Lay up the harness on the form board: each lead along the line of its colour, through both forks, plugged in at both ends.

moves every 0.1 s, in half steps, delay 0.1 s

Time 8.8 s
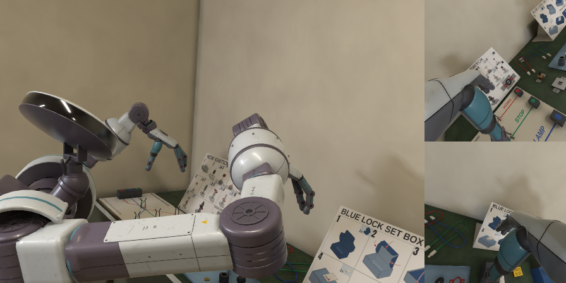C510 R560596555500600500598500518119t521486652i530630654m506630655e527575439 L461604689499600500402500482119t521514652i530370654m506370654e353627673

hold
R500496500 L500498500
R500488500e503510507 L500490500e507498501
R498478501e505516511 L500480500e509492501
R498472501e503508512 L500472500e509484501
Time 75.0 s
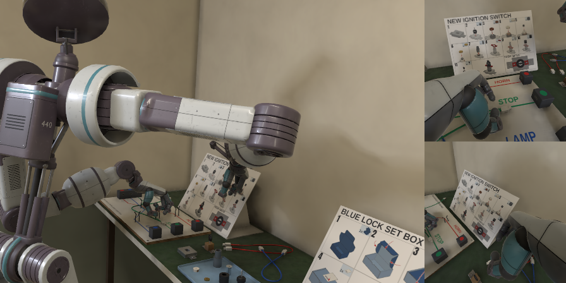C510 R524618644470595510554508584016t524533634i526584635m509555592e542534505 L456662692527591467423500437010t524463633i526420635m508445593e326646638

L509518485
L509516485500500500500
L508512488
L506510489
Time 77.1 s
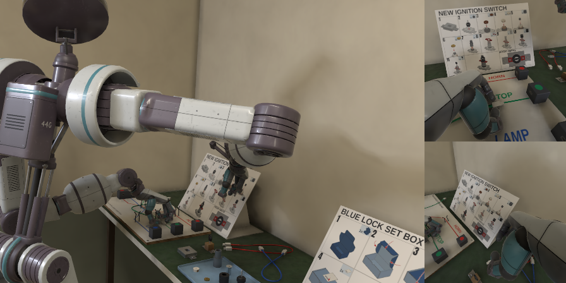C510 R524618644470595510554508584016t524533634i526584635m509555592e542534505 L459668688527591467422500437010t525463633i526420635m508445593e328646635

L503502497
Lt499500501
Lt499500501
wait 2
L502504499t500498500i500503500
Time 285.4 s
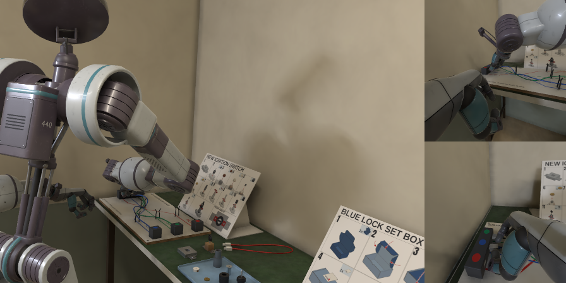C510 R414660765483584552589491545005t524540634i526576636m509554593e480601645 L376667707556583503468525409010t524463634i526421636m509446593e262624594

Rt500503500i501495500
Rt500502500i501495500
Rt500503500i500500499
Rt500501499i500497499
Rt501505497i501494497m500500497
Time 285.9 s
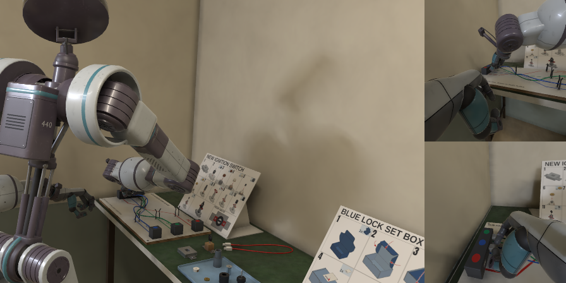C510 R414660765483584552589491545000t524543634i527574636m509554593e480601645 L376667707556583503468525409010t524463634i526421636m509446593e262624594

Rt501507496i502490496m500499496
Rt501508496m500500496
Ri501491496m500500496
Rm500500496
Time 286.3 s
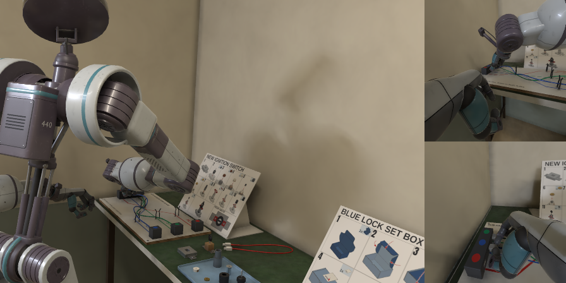C510 R414660765483584552589491545000t525543633i528572636m509554588e480601645 L376667707556583503468525409010t524463634i526421636m509446593e262624594

Rt501507496i501492496m500500496
Rt500505498i501495498m500500496
Rt500504498i501496498m500500496
Rm500500496
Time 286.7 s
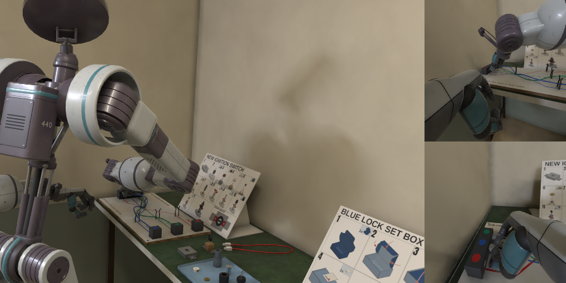C510 R414660765483584552589491545000t524543634i527572636m509554583e480601645 L376667707556583503468525409010t524463634i526421636m509446593e262624594

Rm500501497
hold
hold
R496502502505504502500t500506497i501493497
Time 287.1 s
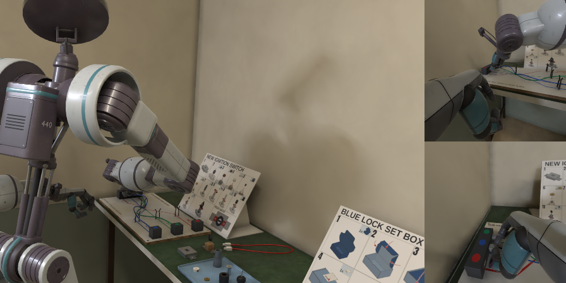C510 R414660765483583553589490545000t524543633i527572636m509555580e480601645 L376667707556583503468525409010t524463634i526421636m509446593e262624594

R494502501509510505500t501509495i502491495
R493502503507508506500t502510495i502489495
R493502505t502512494i502488493
R494502507t502514493i502486492m500501499
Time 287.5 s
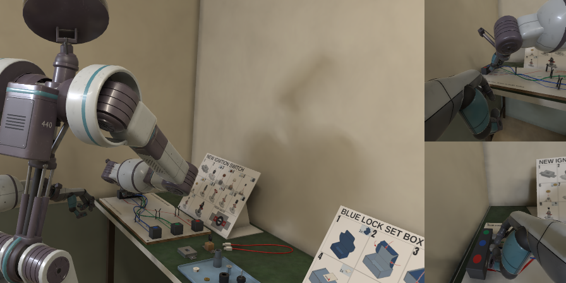C510 R414660765483581557591491540000t523543633i527572636m509555580e478603644 L376667706556583503468525409010t524463634i526421636m509446593e262624594

R494502507499500498500t503515492i503484491
R493500509492500497500t504517491i504483490 L498502501
R493498509487500499500t504518491i503482489
R495500509492496501500
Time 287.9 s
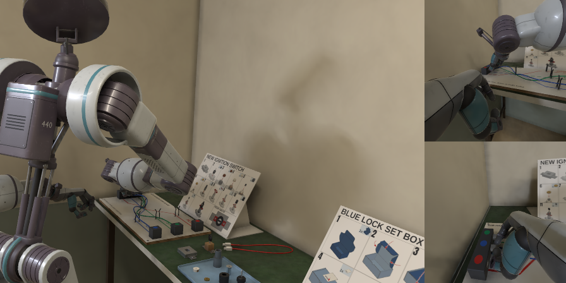C510 R414660766484583553591492540000t522543633i527572636m509556579e477602645 L376667706556583503468525409010t524463634i526421636m509446593e262623594

R494502507499492503500
R496502506504494505500
R496504506509496505500e508500494
R496504506512498502500
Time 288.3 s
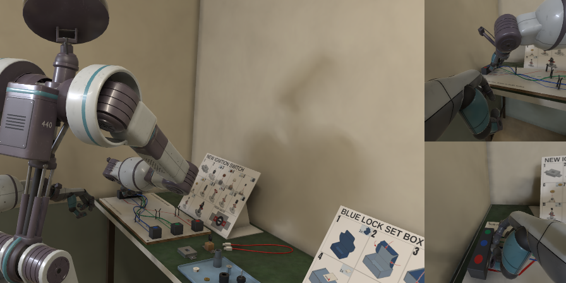C510 R413660766479582554590494543000t522544633i531571635m509556579e479602644 L376667706556583503468525409010t524463634i526421636m509446593e262623594

R493504505513502501500
R493504505511504500500t506517491
R492504506508506499500
R492504506505508496500
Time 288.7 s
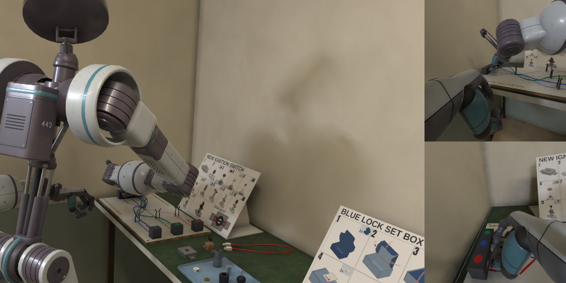C510 R413660766481577561591490540000t522544632i531571636m509556579e478604642 L376667706556583503468525409010t524463634i526421636m509446593e262623594

R492502506499508494500
R490500507494506496500
R491500508490504498500
R492498508488500498500t507517492i499482489
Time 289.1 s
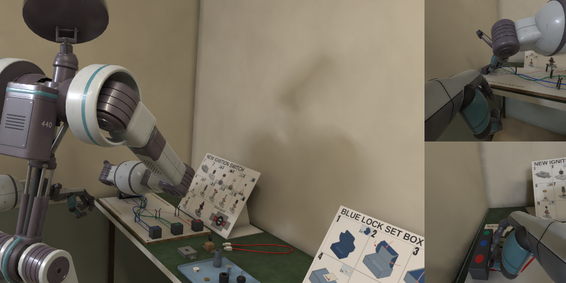C510 R413660766487580558593489536000t522544632i531571636m509556579e475604644 L376667706556583503468525409010t524463634i526421636m509446593e262623594

R493498509487496499500
R495498509488494498500
R496500506495492498500
R496502506503494501500e507496501
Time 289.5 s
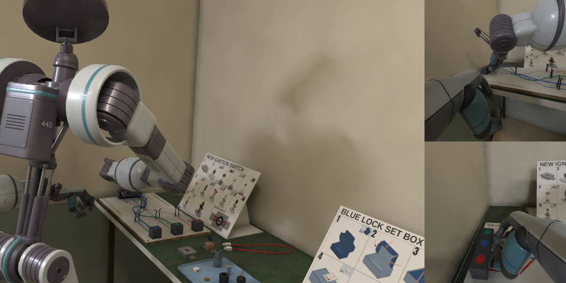C510 R413660766485583553591490540000t522544633i529572636m509556579e476603645 L376667706556583503468525409010t524463634i526421636m509446593e262623594

R495504504509498505500e507502497
R495504504507500506500t509518491
hold
hold
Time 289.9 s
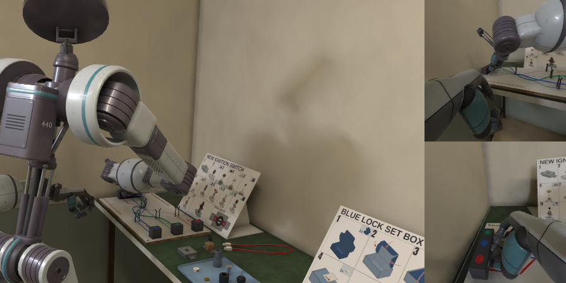C510 R413660766483581557591491540000t522544633i529572636m509556579e477603644 L376667706556583503468525409010t524463634i526421636m509446593e262623594

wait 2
R497502503
R500502500
R501502497
R502504495
R502502495
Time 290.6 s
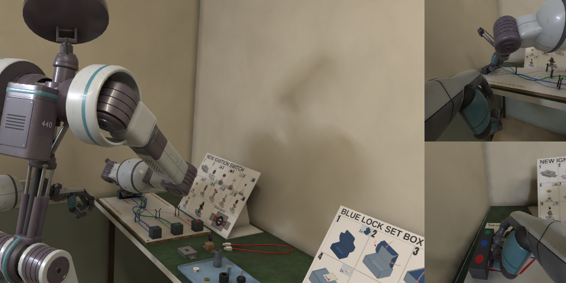C510 R413660766482581557591491540000t523544633i529572636m509556579e478603644 L376667707556583503468525409010t524463634i526421636m509446593e262623594

hold
hold
Rt508518490
hold
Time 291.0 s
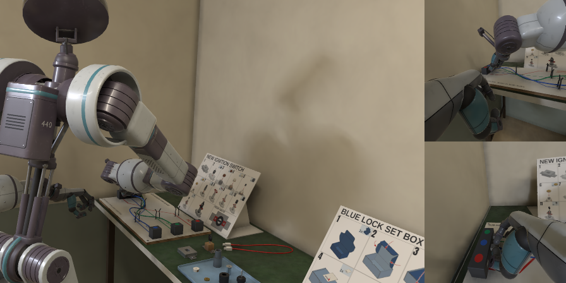C510 R413660766483581556591491540000t525543633i529571636m509556579e478603644 L376667707556583503468525409010t524463634i526421636m509446593e262623594

hold
hold
Rt505516492i501484490
Rt502507497i500493496
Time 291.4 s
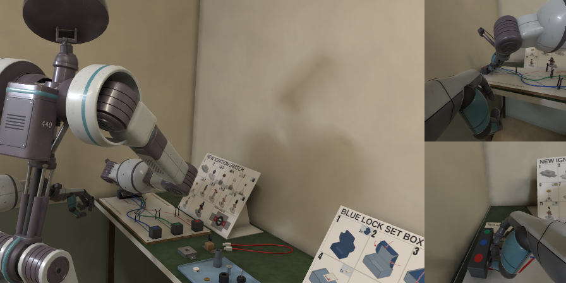C510 R413660765483581556591492540000t526543633i529571636m509556579e478603644 L376667707556583503468525409010t524463634i526421636m509446593e262623594

Rt500499500i501500500
Ri501501500
Rt500499500
Rt500499500i500502500
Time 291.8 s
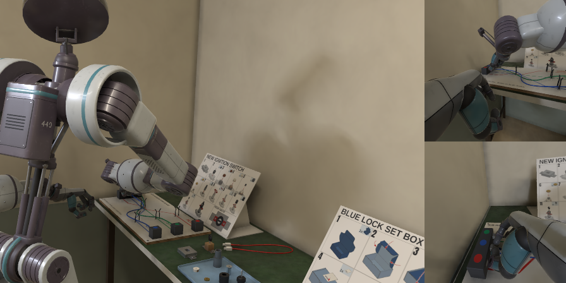C510 R414660765483581556591491540001t526542634i529572636m509556579e478603644 L376667707556583503468525409010t524463634i526421636m509446593e262623594

Rt500497500i500503500
Rt499493500i499507500m500499503
Ri498507500m500498508
Rt499497500i498505500m500498509
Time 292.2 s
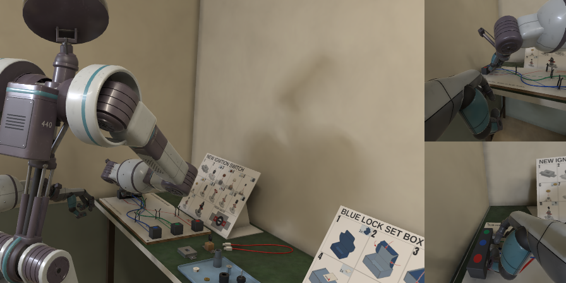C510 R414660765483581556591491540010t526536633i528578636m509555582e478603644 L376667707556583503468525409010t524463634i526421636m509446593e262623594

Rt499500500i498502500m500499509
Rt499500500m500500506
hold
Rm500501502
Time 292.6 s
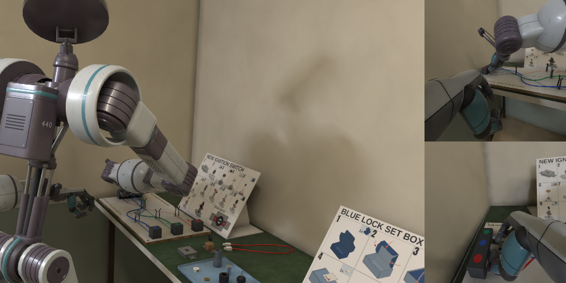C510 R413660765483581556591491540011t525536633i526580636m509554592e478603644 L376667707556583503468525409010t524463634i526421636m509446593e262623594

hold
R500492500
R500482500
R500472500
R500468500
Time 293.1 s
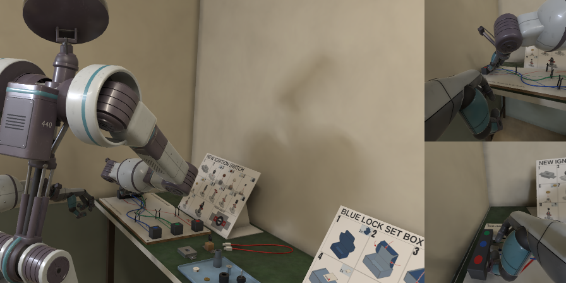C510 R414658765483581556591491540012t525535633i526580636m509555593e479603644 L376667707556583503468525409010t524463634i526421636m509446593e262623594

R500472500e508486508
R500478500
R498488501
hold
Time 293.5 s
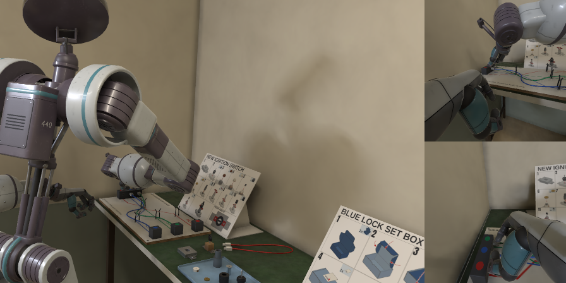C510 R413652765483581556591492540012t525535633i526580636m509555593e480601645 L376667707556583503468525409010t524463634i526421636m509446593e262623594

hold
R500498500
Rt500501500i500499500
R504486498500498500500t500502500
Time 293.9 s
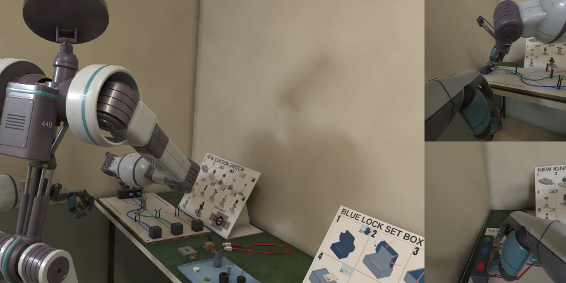C510 R413652765483581556591491540011t525536633i526580636m509555593e480601645 L376667707556583503468525409010t524463634i526421636m509446593e262623594

R506470493499496498500
R519460479497490499500e545478489
R535464459495482498500e576474474
R553478442494474496500e600472455
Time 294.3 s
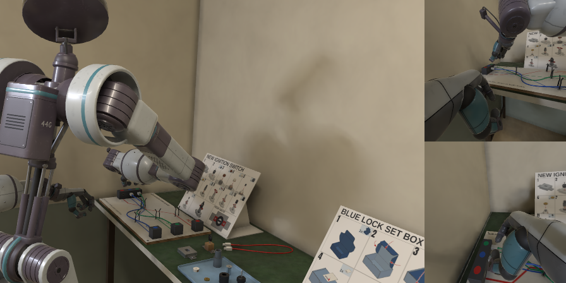C510 R418644759479582553586491549009t525537633i526579636m509555593e490597642 L376667707556583503468525409010t524463634i526421636m509446593e262623594

R565494428491466495500e612472437
R569504422489464496500e614466425
R570514420489464496500e609464420
R569516418494464496500e604462412
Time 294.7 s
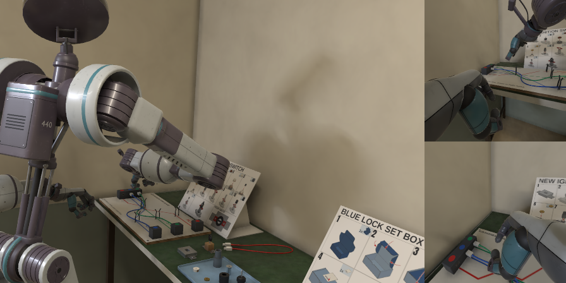C510 R433646742471587541571491570009t525537633i526579636m509555593e513590627 L376667707556583503468525409010t524463634i526421636m509446593e262623594

R568510416497464497500e600460405
R570500415501466502500e595456396
R571498411502468506500e588456386
R571490411506470508500e580452378
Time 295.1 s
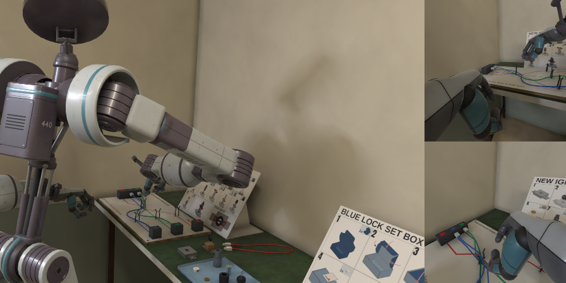C510 R445646725463586534554490583009t525537633i526579636m509555593e533581605 L376667707556583503468525409010t524463634i526421636m509446593e262623594

R569482413507474512500e571450376
R569480413508476514500e561450374
R568476414510476518500e551446371
R568472414509478520500e541444373
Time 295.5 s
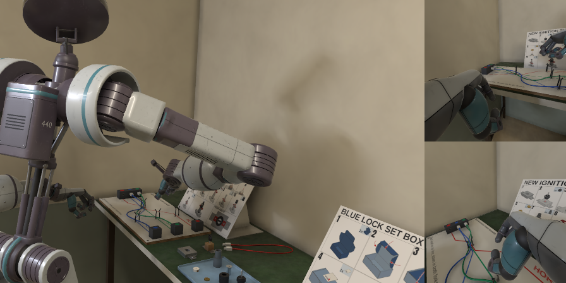C510 R459641707450580532539488591009t525537633i526579636m509555593e546571578 L376667707556583503468525409010t524463634i526421636m509446593e262623594

R568470414509480522500e533442379
R566470415508480525500
R568468416508482525500
R572470419506484524500
